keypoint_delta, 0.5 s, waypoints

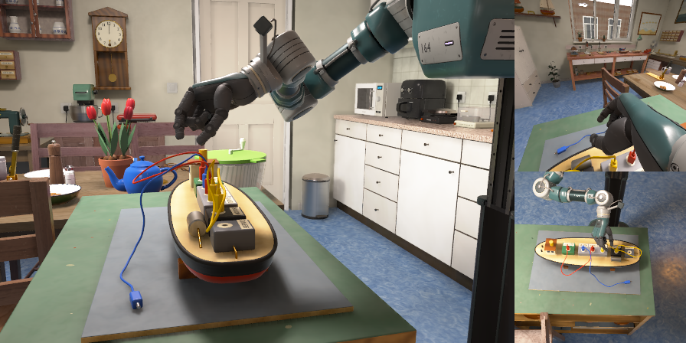R -108 74 707, -34 79 -51, -91 -15 38, 13, tips 15 27 125, 15 67 125, 6 43 74, -10 40 66, -22 39 59. Camera 1136, 0 19 98, 100 0 0

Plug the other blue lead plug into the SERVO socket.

R426518401559524529545525506t500500500i500500500m500500500r500500499l501500500
